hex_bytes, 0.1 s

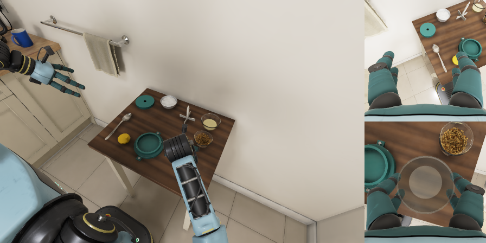R 20 592 355, 8 88 47, 98 0 -17, 89, tips 19 -51 131, 19 54 131, -19 52 132, -19 -51 132. L -420 416 562, 51 73 45, 63 3 -78, 112, tips 19 66 131, 19 -66 131, -19 -66 131, -19 66 131. Base. Camera 679, 3 75 66, 100 -3 0

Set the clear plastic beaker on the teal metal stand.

87A6EC7E98338067A055F800800800800800800800800800800800800800800800800800800000800800800800800800800800800800800800800800800
